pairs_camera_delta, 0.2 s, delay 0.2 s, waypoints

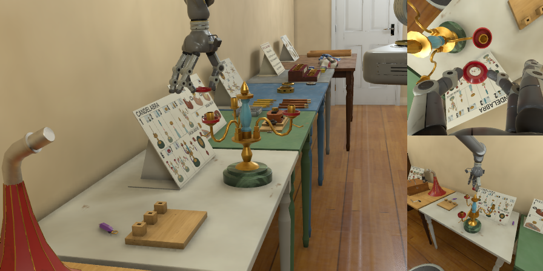R -4 -164 1661, 5 97 22, -84 16 -52, 50, tips 0 -38 176, 30 108 170, 0 36 178, -30 94 176. Base. Camera 1374, -5 -97 -24

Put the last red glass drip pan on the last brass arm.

position x=+30 y=-15 z=+57 rotation rx=-0.7 ry=-9.1 rz=-2.7 grip=-14 thumb thumb_x=+0 thumb_y=+11 thumb_z=-2 index index_x=+0 index_y=+0 index_z=+0 middle middle_x=+0 middle_y=-16 middle_z=-3 ring ring_x=+0 ring_y=+1 ring_z=+0 | base forward=+0 left=+0 turn_left=+0.0
